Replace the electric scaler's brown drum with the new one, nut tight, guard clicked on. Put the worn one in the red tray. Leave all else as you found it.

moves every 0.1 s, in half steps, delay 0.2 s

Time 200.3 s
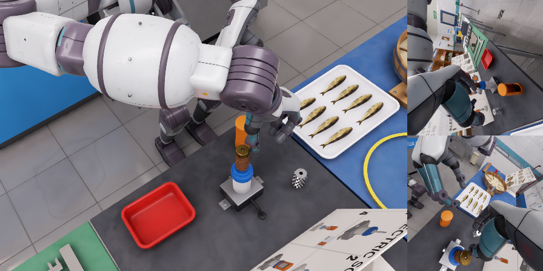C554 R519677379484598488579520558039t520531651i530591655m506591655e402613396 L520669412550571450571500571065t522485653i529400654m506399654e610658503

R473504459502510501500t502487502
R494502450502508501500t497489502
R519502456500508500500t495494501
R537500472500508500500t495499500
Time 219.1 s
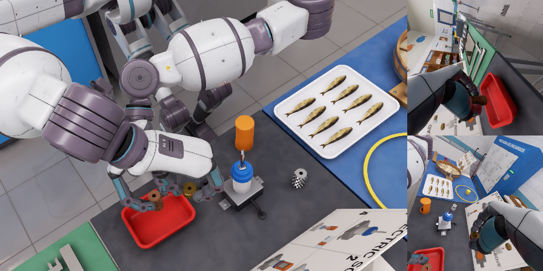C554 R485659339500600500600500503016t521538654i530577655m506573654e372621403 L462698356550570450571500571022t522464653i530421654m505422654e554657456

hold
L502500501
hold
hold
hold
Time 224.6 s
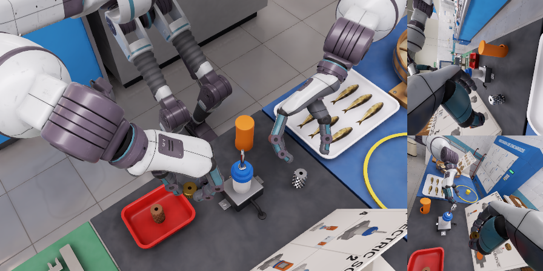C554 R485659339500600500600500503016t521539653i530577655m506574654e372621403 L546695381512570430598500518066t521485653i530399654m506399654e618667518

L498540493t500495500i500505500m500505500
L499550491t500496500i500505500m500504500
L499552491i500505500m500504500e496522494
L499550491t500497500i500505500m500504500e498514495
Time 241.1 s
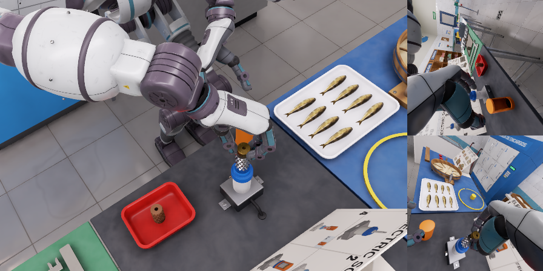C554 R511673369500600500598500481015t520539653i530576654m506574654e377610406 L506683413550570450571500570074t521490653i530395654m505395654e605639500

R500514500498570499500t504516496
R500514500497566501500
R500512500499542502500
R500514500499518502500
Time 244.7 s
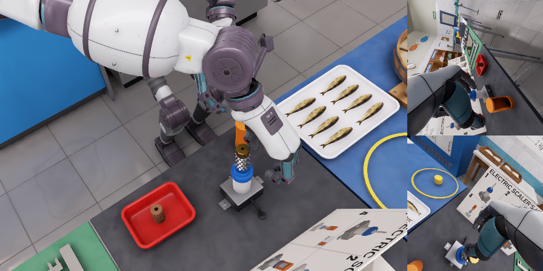C554 R521676362485598514571520432044t530526653i530591654m506590655e401598406 L507683413550571450571500571074t521490653i530395654m505395654e605639500

R456502502501484498500t492499500
R464500525501484498500t496496501
R485498539500484500500t501495501
R502500544500486500500t503496501
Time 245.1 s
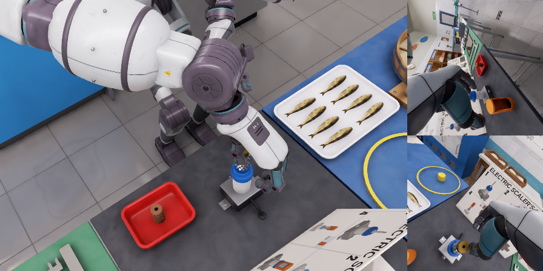C554 R512676362484598512579519441041t518529652i530591654m506590655e392602405 L506683413550571450571500570074t521490653i530395654m505395654e604639499

R523502539500486500500
R538500528500486500500t505500501
R548500510502486501500
R547500490502486501500t505507500
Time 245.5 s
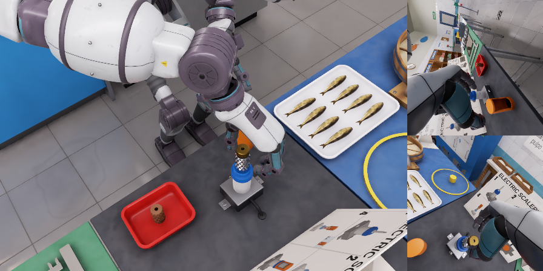C554 R516676369483598509584519450052t520518654i530591654m506590655e393602405 L506683413550570450571500570074t521490653i530395654m505395654e604639500

R533502470500486500500t502510500
R514502458500486500500t498511499
R488502459500486500500t494509499
R470504467500486500500t490505499
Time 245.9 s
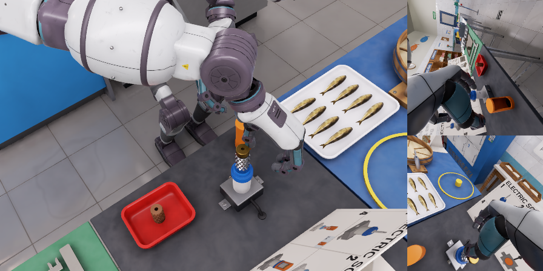C554 R523676366482598508588520457045t531525654i530591654m506590655e400603402 L507683413550571450571500571074t521490653i530395654m505395654e605639500

R458504488501486498500t491499500
R458502509501484498500t493495500
R469500531500484500500t496492501
R487500544500486500500t499492501
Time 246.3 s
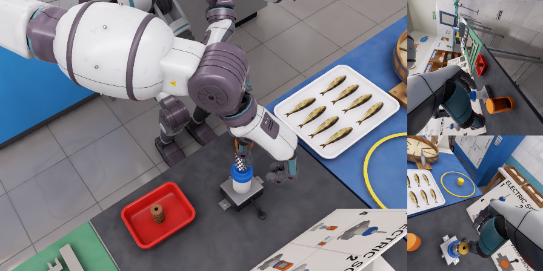C554 R515677363481598506593520468039t518531652i530591654m506590655e393608401 L506683412550571450571500570074t521490653i530395654m505395654e605639500

R510500545500486500500t501494501
R528500539500486500500t504497500
R541500521502486501500t505500500
R548500504502486501500t506505500
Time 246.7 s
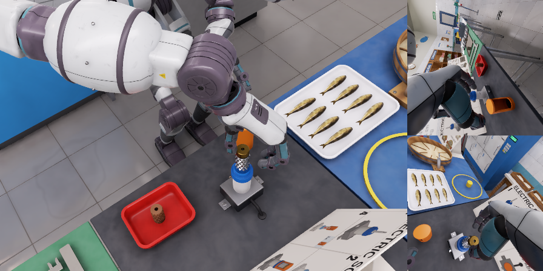C554 R516676371481598504595519477053t517518653i530591654m506590655e391608402 L506683413550571450571500570074t521490653i530395654m505395654e604639500

R541500482500486500500t504510499
R527502465500486500500t499513499
R504502457500486500500t494513498
R483504457500486500500t489509499
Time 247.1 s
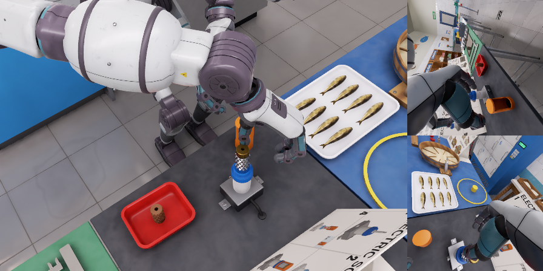C554 R523676370480598503597520485049t532521653i530591654m506590655e399608399 L507683413550570450571500571074t521490653i530395654m505395654e605639500

R463506473500484500500t489502499
R455504495500484500500t492497500
R460500521500486500500t495495501
R475498537500486500500t498495501
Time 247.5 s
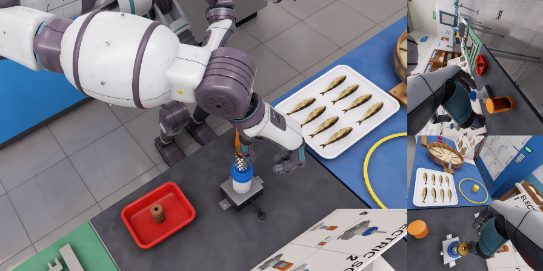C554 R518677364480598500598520495038t519532652i530591654m506590655e396612398 L507683412550571450571500570074t521490653i530395654m505395654e605639499

R498500544500486500500t501495501
R515502543502486501500t505497501
R533500532502486501500t507501501
R544500519502486501500t508506501
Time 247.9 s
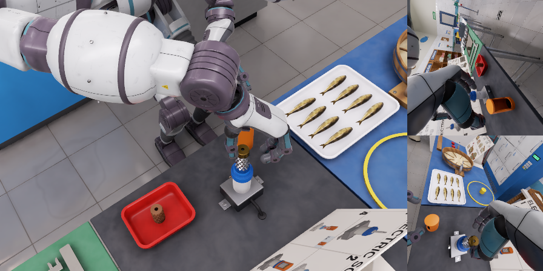C554 R515677372480598498598520505051t514519653i530591654m506590655e392613399 L506683413550571450571500570074t521490653i530395654m505395654e604639500

R546500497500486500500t506512500
R540500475500486500500t501516499
R518502460500486500500t494515498
R494504455500486500500t490510498
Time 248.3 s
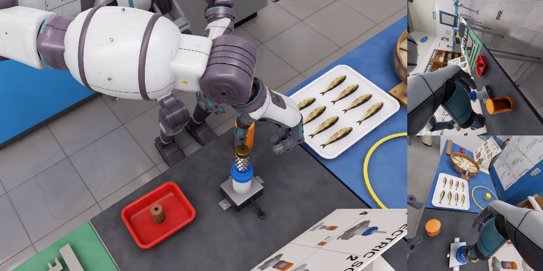C554 R523676373480598497597520514048t533522654i530591654m506590655e400613397 L507683413550570450571500571074t521490653i530395654m505395654e604639500

R473504466500484500500t491503499
R459502484500484500500t494498500
R458500509500486500500t497495501
R462500526500486500500t500493501
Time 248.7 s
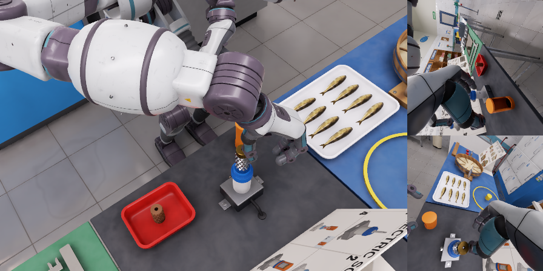C554 R519677366481598495595520525037t520534652i530591654m506590655e399616395 L507683412550571450571500571074t521490653i530395654m505395654e605639500

R470500521500486500500t503493501
R478500506500488500500t505495501
R486500497502492501500t505497500
R494500498t502500500
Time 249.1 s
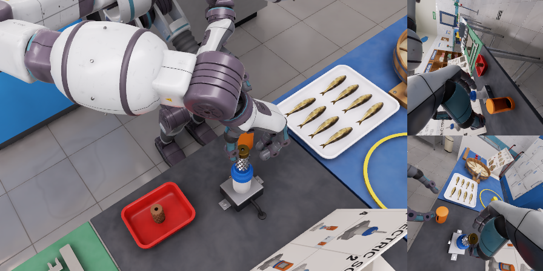C554 R512677369482598492592520534045t520525653i530591654m506590655e393618396 L506683413550571450571500570074t521490653i530395654m505395654e605639500

hold
hold
R511498526500498500500
R524498548500494500500
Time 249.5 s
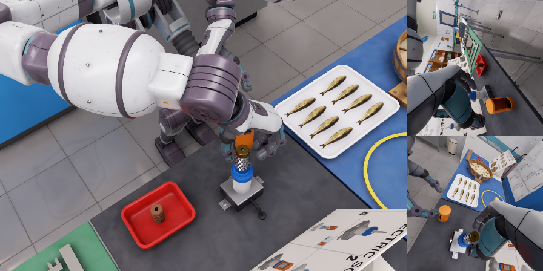C554 R512677369482598493591520535045t522525653i530591654m506590655e393619396 L507683413550571450571500571074t521490653i530395654m505395654e605639500

R536498546500490500500
R543500528500490500500
R546502503500490500500t499506499
R543502485500490500500t496507499
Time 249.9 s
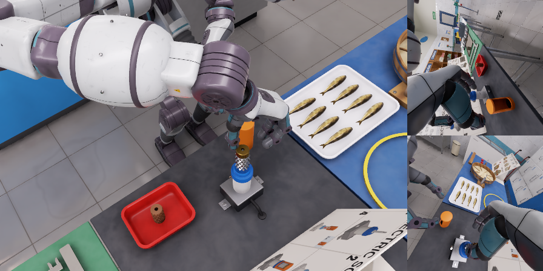C554 R517677377482598492589520540050t525520654i530591654m506590655e397617396 L506683413550570450571500571074t521490653i530395654m505395654e604639499

R525502465500488500500t492507499
R506504453500488500500t488503499
R481504460500490500500t494500500
R465500475500490500500t497497500
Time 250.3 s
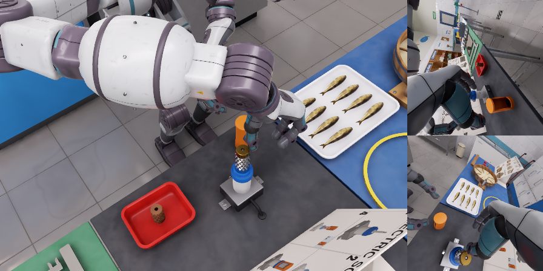C554 R523677372482598490586520547041t521530652i530591654m506590655e405617394 L507683413550571450571500571074t521490653i530395654m505395654e605639500

R458498498500490500500t502497501
R459498516500490500500t503497501
R473500535500490500500t505497501e469510503
R489500545500490500500
